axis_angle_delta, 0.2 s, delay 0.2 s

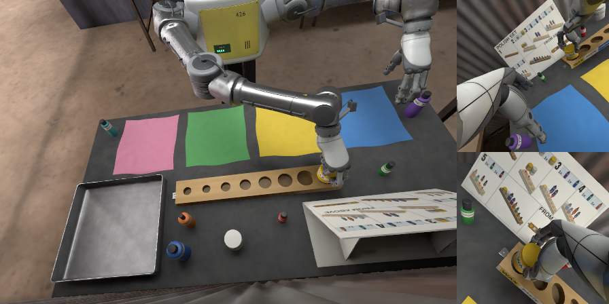R 686 255 83, 0 0 -100, 99 17 0, 50, tips 13 17 134, 26 83 136, 7 83 135, -11 47 60. L 475 479 196, 0 0 -100, -100 0 0, 104, tips 9 10 133, 25 -112 135, 7 -113 135, -11 -113 131. Base. Camera 964 -6 759, -50 -7 -86, 7 99 -12

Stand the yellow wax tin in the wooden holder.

right position: 0.0 0.1 -0.6; gripper: 3.6; thumb: -0.1 1.8 -0.3; index: -0.1 -0.9 -0.1; middle: 0.0 -0.9 -0.2; ring: 0.0 -0.1 0.0
left position: 0.0 0.0 0.0; thumb: 0.0 0.0 0.0
base: 0.0 0.0 0.0
